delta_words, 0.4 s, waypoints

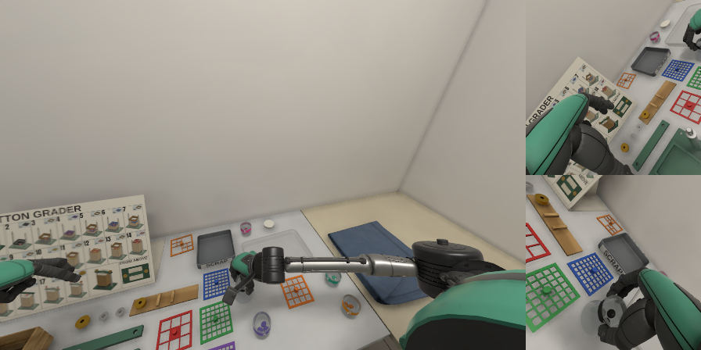R -52 554 310, -1 100 -1, -65 0 76, 40, tips 15 18 124, 24 73 125, 6 75 125, -10 43 56, -22 42 51. L -397 366 156, -1 100 1, -11 1 -99, 96, tips 15 12 123, 24 -105 124, 6 -106 125, -10 -40 66, -22 -39 60. Base. Camera 617, 1 48 87, 100 -2 0

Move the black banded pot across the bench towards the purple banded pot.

R down 7 close 15t502519495i499490498m500489497r500500500l500500500 L right 0t500500500i499500500r500500500l501500500
